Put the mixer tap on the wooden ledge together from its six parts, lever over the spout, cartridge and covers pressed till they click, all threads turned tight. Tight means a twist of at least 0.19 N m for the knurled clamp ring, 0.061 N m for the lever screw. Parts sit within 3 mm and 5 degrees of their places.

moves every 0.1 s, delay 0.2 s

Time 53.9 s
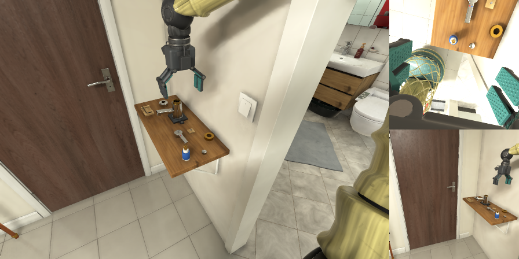C538 R488567390500600500591500541112e577469322 E475538

hold
E510504
E534514
E561526
E576532
E568529
E543518
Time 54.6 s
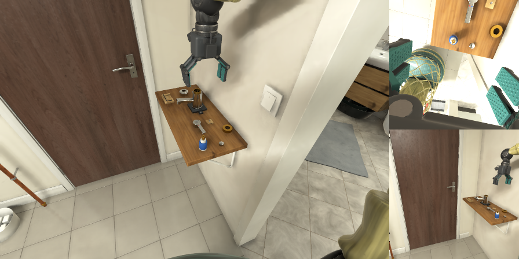C542 R514566391500600500597500526112e591467309 E485542

hold
hold
hold
hold
hold
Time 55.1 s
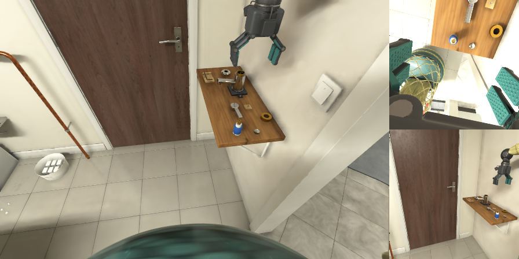C547 R545564386500600500600500507112e604466291 E496547

hold
B500500501
B498500508
B496500519
B493500530
R497500500 B491500541
B489499551
B486499559
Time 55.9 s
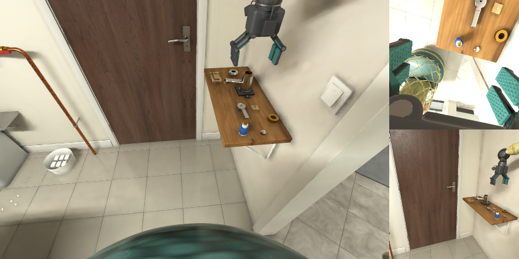C547 R545564385500600500600500507112e605466290 E496547

R498499500 B485499565
B484499570
B483499575
B483499577
R499500500 B483499576
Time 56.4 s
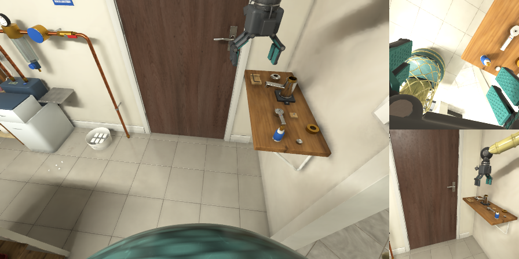C547 R544564386500600500600500507112e604465291 E496547

B483499574
B484499570
B485499564
B487499558
R501500499 B489499549
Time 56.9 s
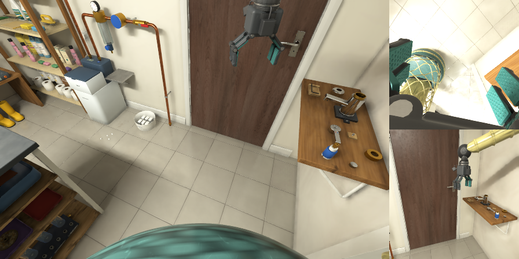C547 R544564386500600500600500507112e604465291 E496547

B491499538
B494500528
R501499499 B496500516
R502500500 B499500506
B504500501
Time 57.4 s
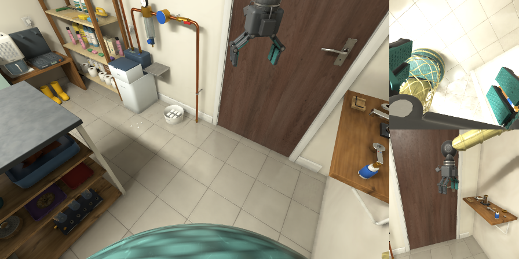C547 R544564386500600500600500507112e604465291 E496547

B511500500
B517500500
B523500500
B530500500
B536500500
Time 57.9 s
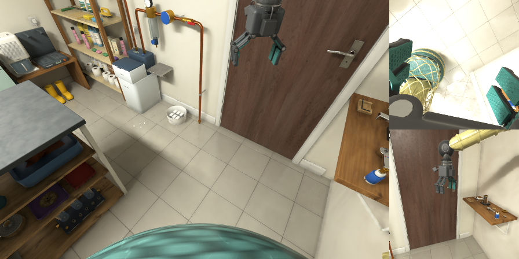C547 R545564386500600501600500507112e605465290 E496547

B540500500
B546500501
B551500501
B556500500
B560500500
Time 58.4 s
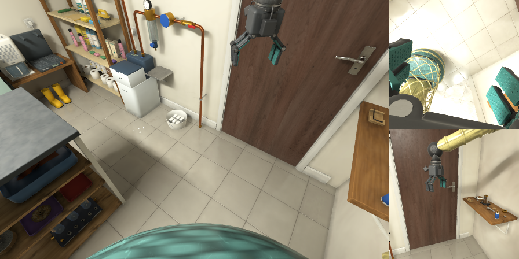C547 R545564386500600501600500507112e604465291 E496547

B563500500
B565500501
B568500501
B569500500
B570500500
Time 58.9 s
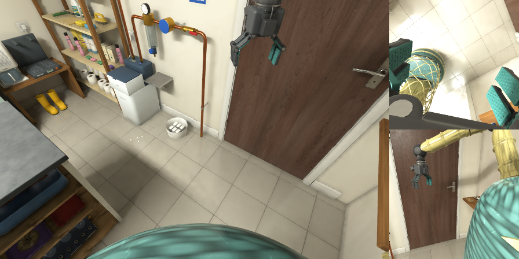C547 R545564386500600500600500507112e604465294 E496547

B571500500
B572500500
B571500501
B569500501
B567500500
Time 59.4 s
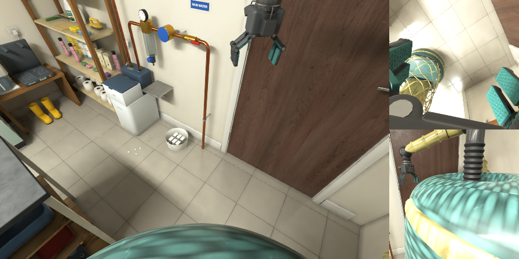C547 R545564386500600501600500507112e604465290 E496547

B565500500
B562500500
B558500500
B555500501
B550500501
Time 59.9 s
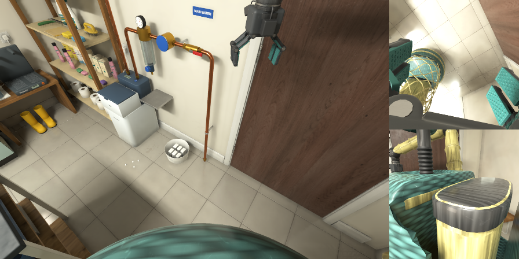C547 R545564385500600500600500507112e605465290 E496547

B544500500
B540500500
B534500500
B528500500
B521500500
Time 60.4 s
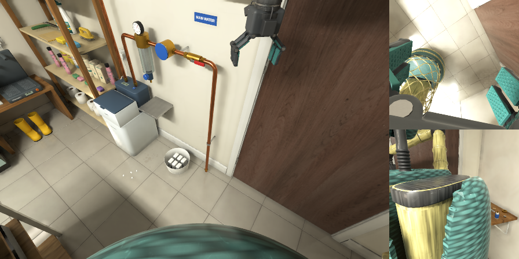C547 R545564385500600500600500507112e604465290 E496547

B515500500
B509500500
B503500499
B501500495
B502500489
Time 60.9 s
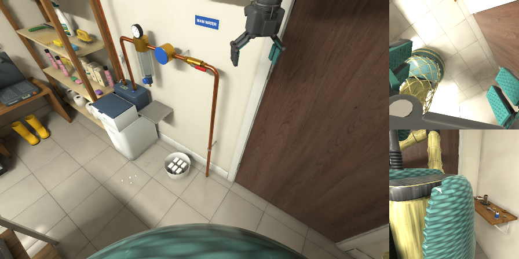C547 R545564385500600500600500507112e604465290 E496547

B503500483
B505500477
B507500471
R501499499 B508500465
B509499460
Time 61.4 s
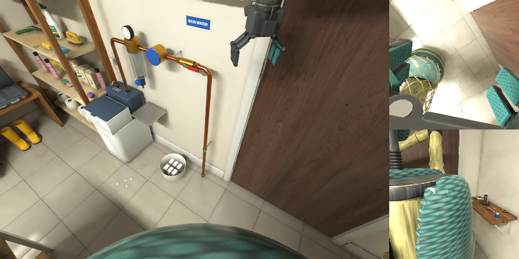C547 R545564385500600500600500507112e604465290 E496547

B511499454
R500500500 B512499450
B514499445
B515499441
B516499436
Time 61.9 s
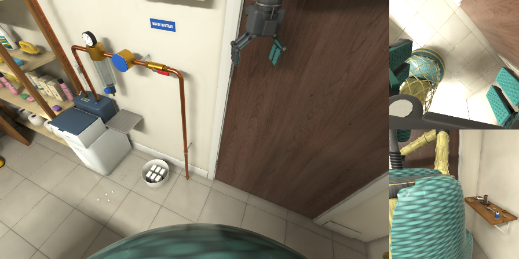C547 R545564385500600500600500507112e606465289 E496547

R501500499 B516499432
B517499430
B518499426
B519498423
B519498421
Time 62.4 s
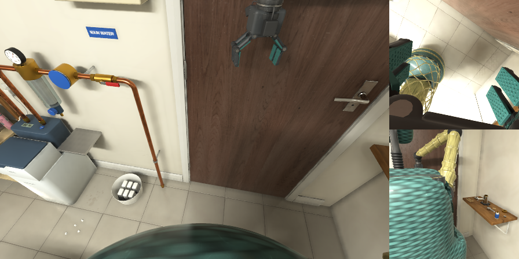C547 R546564385500600500600500507112e605466290 E496547

B520498420
B520498420
B520498419
B520498418
B520498417
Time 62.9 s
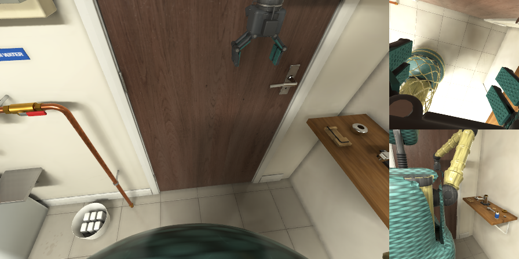C547 R546564385500600500600500507112e605466290 E496547

B520498417
B520498419
B519498422
B518498423
B518498426
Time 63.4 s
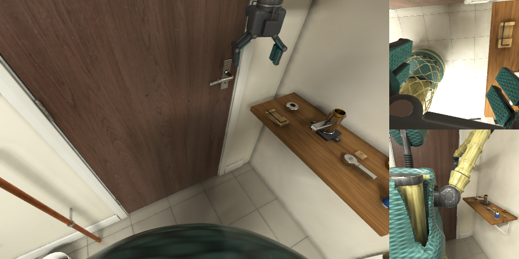C547 R546564385499600500600500507112e607466288 E496547

B518498428
B517498432
B516498434
B514498439
B513498442
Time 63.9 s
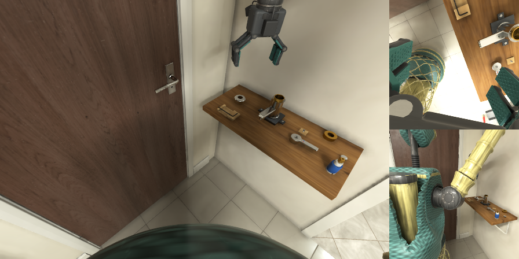C547 R546564385500600500600500507112e605466290 E496547

R499499500 B513498447
B512498452
B510499458
R498500499 B508499463
B507499467
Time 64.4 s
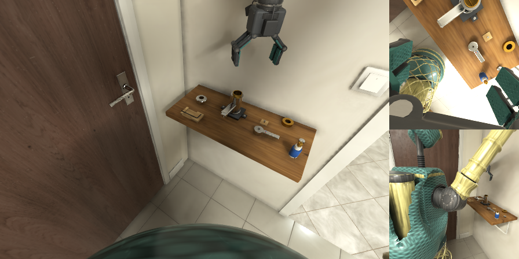C547 R545564385499600500600500507112e605466290 E496547

B506499473
B505499479
B503499484
R498499500 B502499491
hold
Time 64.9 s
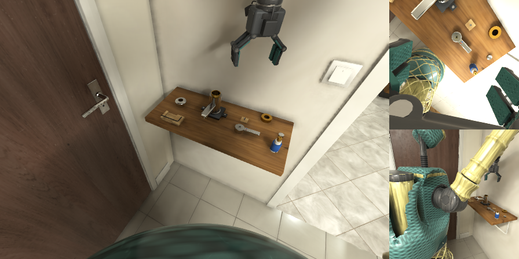C547 R545564385500600500600500507112e605465290 E496547

hold
hold
hold
R504504496501506500460 B500500500
R510511492503514500460
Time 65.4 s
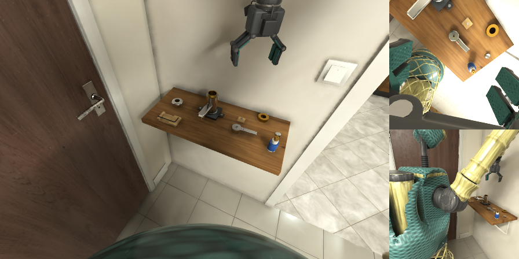C547 R545564385500600500600500507112e604465290 E496547

R519519486506525499460
R526526480508534498460e480480471
R529530477509538497460e466476472
R530532477509540495474e449475478
R529533478508539494500
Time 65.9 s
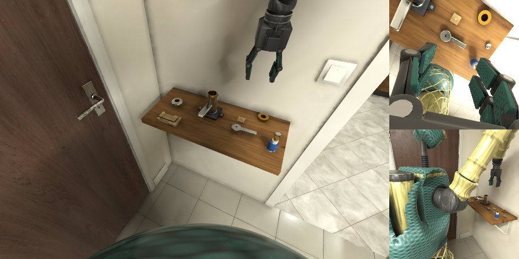C547 R553573380502600508596500471060e599460281 E496547

R529535478506538493500
R528537479505536492500
R526539481504534492500e424501525
R522540483503530493500e435510534
R519540486501524494500e445516539
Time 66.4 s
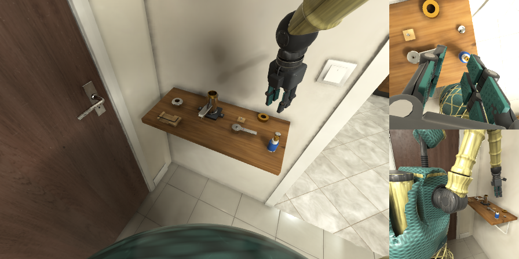C547 R569593368521597513551500414034e565450279 E496547

R513536490500516495500e460518537
R506530495500509497500
R502520497
R500512498
R499505499
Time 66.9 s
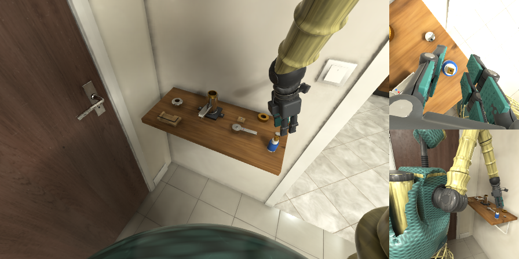C547 R578613361534594504513500401034e540458297 E496547

R499501500
hold
hold
R500505500
R501510499
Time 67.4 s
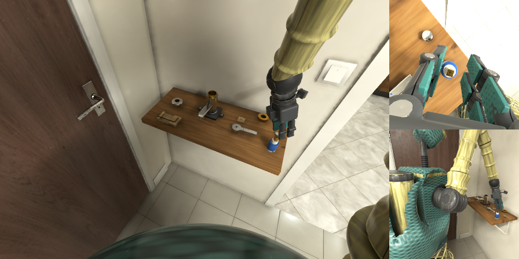C547 R578616361534594504513500401034e538459300 E496547

R501513500
R501514500500501500500
R500512499
R500508499
R500503500
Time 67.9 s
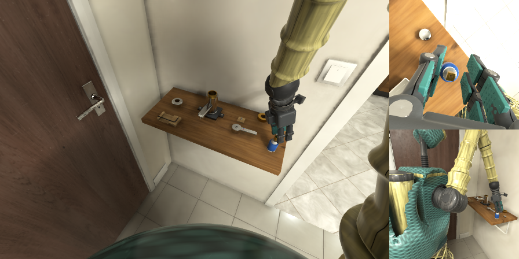C547 R579622361534594504512499401034e536462305 E496547

hold
R500500500500500500466
hold
hold
hold
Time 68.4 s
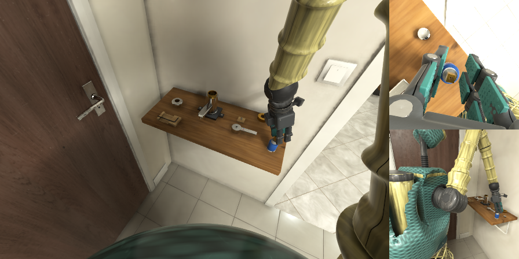C547 R579624361534594504512500401020e536464308 E496547

hold
hold
R499492500
R498482500500499500500
R496469503501498500500e511483472
R492460508500496500500e515480465
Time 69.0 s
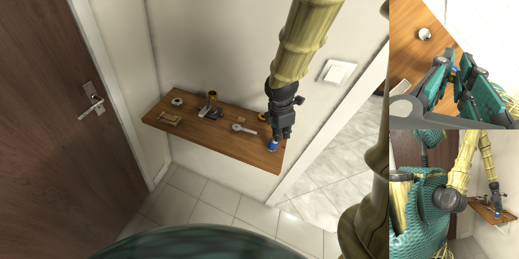C547 R579621360534594504512499401011e536463306 E496547

R485458515500493500500e514482467
R478461521500490500500e511486473
R473467527499488500500e510492483
R469474531500486500500e509497492
R467480533500484500500
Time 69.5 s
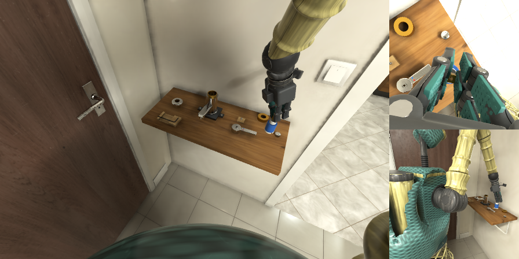C547 R571601368533594509525500403011e542454290 E496547

R466484534500483501500
R464488535500483501500
R464492535500483500500
R463495536501483500500e505508518
R462496536501483501500
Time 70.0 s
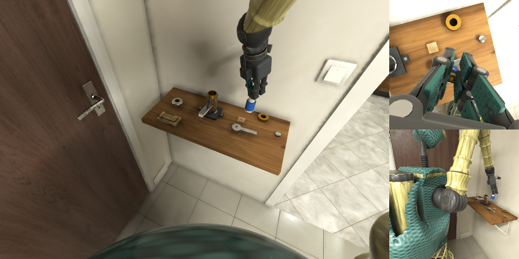C547 R554591385530594517551499414011e545454290 E496547

R463498536500482501500
R464500536500482501500
R465501534501483501500
R466502532501484501500e504514524
R471503527501486500500e504513523
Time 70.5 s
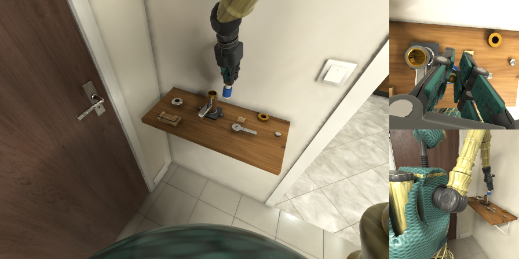C547 R532589407522594526578499438011e548460302 E496547

R478504521501490500500e503511518
R487506513500494501500e501508512
R494506505500497501500e499505507
R498504501e499502503
R499501500e500501501
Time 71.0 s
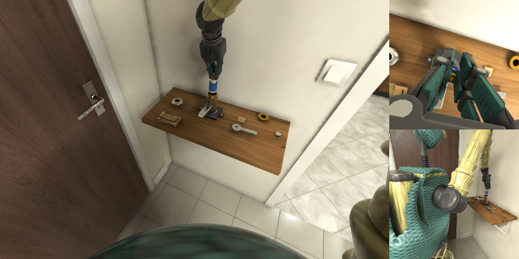C547 R520591419516594530589499454011e549466313 E496547

hold
hold
R501503500
R502507499
R501509499
R500509499
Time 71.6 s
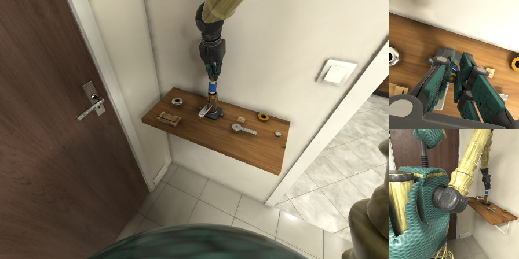C547 R519592419516594530589500454011e549467314 E496547

R500514499
R500518500
R500517500
R499514499
R500513499
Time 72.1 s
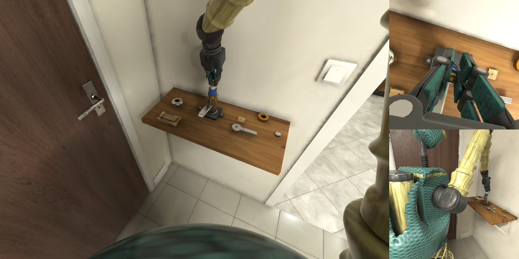C547 R520600419516594530589500454011e546469317 E496547

R500513499500499500500
R500516500
R500514500
R500510499
Re499504505
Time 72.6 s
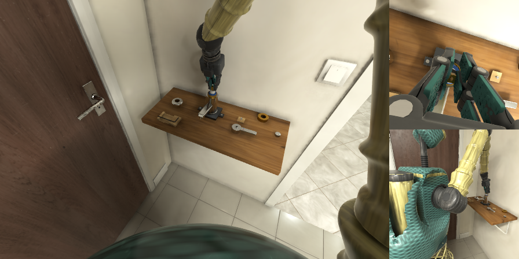C547 R520604419516594531589500455011e543471319 E496547

hold
hold
R500506500
R500503500
R500500500
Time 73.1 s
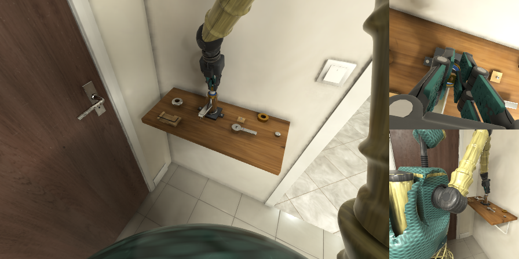C547 R520605419516594531589500455011e543471319 E496547

R500497500
hold
hold
R500497499500501500515
hold
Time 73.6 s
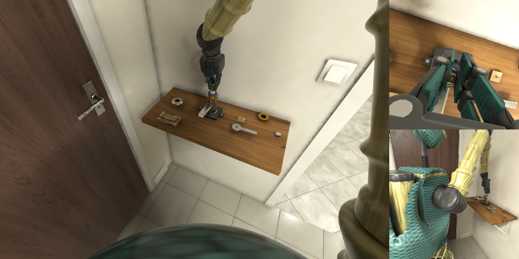C547 R520604419516594530589500455011e544471319 E496547

hold
R499500500
R500496500
R501488500
R512485496499500500540e519494493
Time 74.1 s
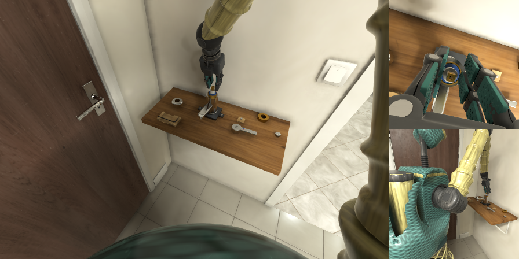C547 R520604419516594530589500455027e544470318 E496547

R532489491498500501500e534493492
R547495489498499502500e542493491
R552499487497499501500e544495491
R550502487497500501500e543498491
R550506487497501501500e542500492
